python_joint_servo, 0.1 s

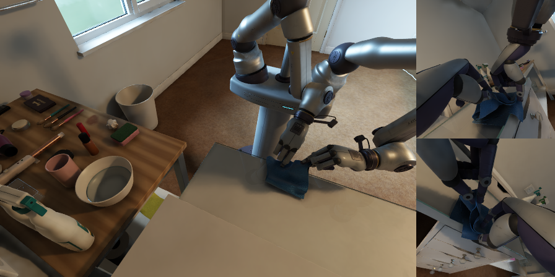R joints -54 65 120 -103 57 152, 418 154 760, 20 -15 -97, 98 -5 21, 1, tips 17 35 137, 24 68 138, 6 36 98, -11 30 89. L joints 42 45 133 -97 -71 0, 436 226 809, 34 -70 -63, -46 45 -76, 0, tips 15 -44 138, 23 -55 138, 6 -33 82, -11 -28 70. Camera 924 191 1358, -56 -40 -73, -54 84 -5
right.servo_j([-0.946, 1.132, 2.094, -1.803, 1.000, 2.649])
right.gripper.move(0.001)
right.move_thumb(0.017, 0.035, 0.137)
right.move_index(0.024, 0.068, 0.138)
right.move_middle(0.006, 0.036, 0.098)
right.move_ring(-0.011, 0.030, 0.089)
left.servo_j([0.733, 0.788, 2.321, -1.694, -1.244, 0.005])
left.gripper.move(0.000)
left.move_thumb(0.015, -0.044, 0.138)
left.move_index(0.023, -0.055, 0.138)
left.move_middle(0.006, -0.033, 0.082)
left.move_ring(-0.011, -0.028, 0.070)

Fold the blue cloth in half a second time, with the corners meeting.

right.servo_j([-0.950, 1.122, 2.100, -1.797, 0.999, 2.645])
right.gripper.move(0.000)
right.move_thumb(0.017, 0.040, 0.137)
right.move_index(0.024, 0.062, 0.138)
right.move_middle(0.005, 0.036, 0.097)
right.move_ring(-0.011, 0.031, 0.089)
left.move_thumb(0.020, -0.078, 0.122)
left.move_index(0.020, -0.025, 0.121)
left.move_middle(0.005, -0.033, 0.079)
left.move_ring(-0.011, -0.028, 0.071)
